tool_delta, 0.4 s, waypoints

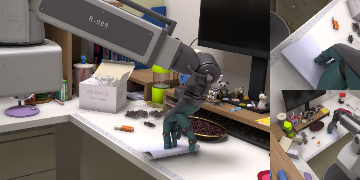R 136 411 1005, 14 96 -24, -59 28 76, 80, tips 15 1 122, 21 94 122, 4 97 122, -13 95 120, -28 94 102. Camera 1189, 1 25 97, 100 -4 0

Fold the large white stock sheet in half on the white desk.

R500502501506500499479t500512500i500491501m500486501r500489500l501490504
